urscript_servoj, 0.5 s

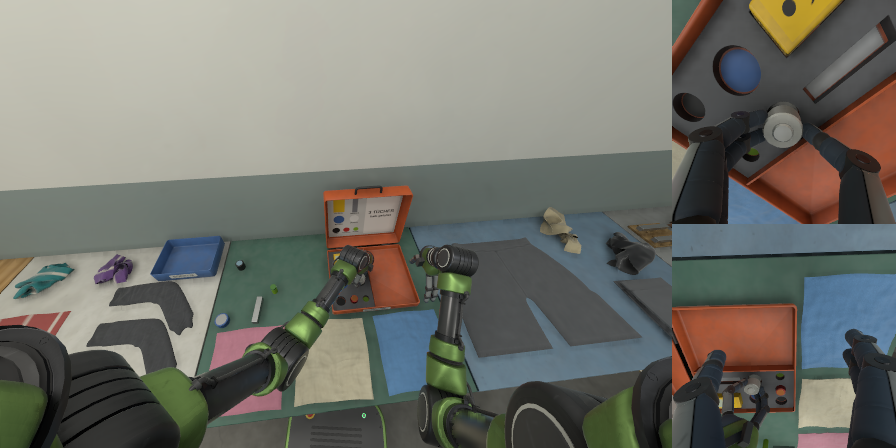R joints 12 2 119 15 -84 160, 508 -281 183, 0 0 -100, -98 -21 0, 126, tips 0 -75 146, 12 74 147, -12 74 147. L joints -30 20 72 7 -53 168, 575 -82 52, 0 0 -100, 77 -64 0, 35, tips 0 26 145, 12 -26 146, -12 -25 146. Torso joints 716. Base. Camera 113 2 900, 67 3 -74, 4 -100 0
servoj([0.2038, 0.0345, 2.0756, 0.2617, -1.4590, 2.7901]) # right
rq_move(0) # right
set_thumb([0.000, -0.075, 0.146]) # right
set_index([0.012, 0.074, 0.147]) # right
set_middle([-0.012, 0.074, 0.147]) # right
servoj([-0.5315, 0.3542, 1.2616, 0.1264, -0.9297, 2.9405]) # left
rq_move(185) # left
set_thumb([0.000, 0.026, 0.145]) # left
set_index([0.012, -0.026, 0.146]) # left
set_middle([-0.012, -0.025, 0.146]) # left
set_torso([0.716])
set_base([0.000, 0.000, 0.0000])

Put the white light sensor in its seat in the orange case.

servoj([-0.5336, 0.3562, 1.2422, 0.1282, -0.9104, 2.9399]) # left
rq_move(215) # left
set_thumb([0.000, 0.017, 0.142]) # left
set_index([0.012, -0.017, 0.144]) # left
set_middle([-0.012, -0.017, 0.144]) # left
